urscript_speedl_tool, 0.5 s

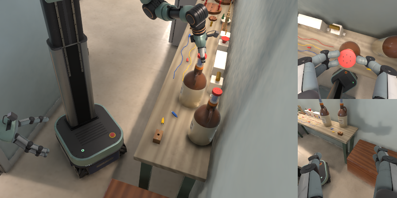R -311 750 509, 85 49 21, 26 -4 -97, 126, tips 0 -75 146, 12 74 147, -12 74 147. L 316 710 973, 34 94 7, -5 10 -99, 34, tips 0 26 129, 12 -24 131, -12 -25 130. Base. Camera 1028, 6 73 69, 100 -8 0

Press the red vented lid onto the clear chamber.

speedl(in_tool([0.000, 0.000, -0.001, 0.00, 0.00, 0.00]), a=5) # right
rq_move(0) # right
set_thumb([0.000, 0.000, 0.000]) # right
set_index([0.000, 0.000, 0.000]) # right
set_middle([0.000, 0.000, 0.000]) # right
speedl(in_tool([-0.008, -0.002, 0.016, 0.01, -0.02, 0.01]), a=5) # left
rq_move(217) # left
set_thumb([0.000, -0.038, -0.023]) # left
set_index([0.000, 0.032, -0.020]) # left
set_middle([0.000, 0.033, -0.019]) # left
set_base([0.000, 0.000, 0.000])
